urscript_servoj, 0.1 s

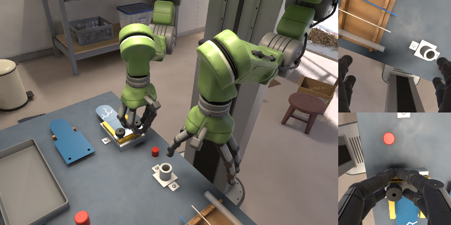R joints -32 -29 52 93 112 157 154, 341 -35 887, 0 0 -100, 99 -16 0, 0, tips 18 -5 147, 18 9 147, -18 21 146, -18 -22 146. L joints 0 -56 89 80 119 149 -138, 360 198 943, 0 0 -100, 23 -97 0, 126, tips 18 74 147, 18 -74 147, -18 -74 147, -18 74 147. Torso joints 737. Base. Camera 705 375 1377, -60 -50 -62, -67 74 5
servoj([-0.5599, -0.5132, 0.9140, 1.6274, 1.9561, 2.7369, 2.6835]) # right
rq_move(255) # right
set_thumb([0.018, -0.005, 0.147]) # right
set_index([0.018, 0.009, 0.147]) # right
set_middle([-0.018, 0.021, 0.146]) # right
set_ring([-0.018, -0.022, 0.146]) # right
servoj([0.0028, -0.9694, 1.5543, 1.3901, 2.0756, 2.6030, -2.4085]) # left
rq_move(0) # left
set_thumb([0.018, 0.074, 0.147]) # left
set_index([0.018, -0.074, 0.147]) # left
set_middle([-0.018, -0.074, 0.147]) # left
set_ring([-0.018, 0.074, 0.147]) # left
set_torso([0.737])
set_base([0.000, 0.000, 0.0000])

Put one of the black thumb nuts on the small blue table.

servoj([-0.5737, -0.5930, 0.9892, 1.5968, 2.0424, 2.6393, 2.2618]) # right
rq_move(254) # right
set_thumb([0.018, -0.003, 0.146]) # right
set_index([0.018, 0.005, 0.147]) # right
set_middle([-0.018, 0.020, 0.146]) # right
set_ring([-0.018, -0.021, 0.146]) # right
servoj([0.0025, -0.9614, 1.5369, 1.3952, 2.0837, 2.5932, -2.4003]) # left
set_torso([0.741])
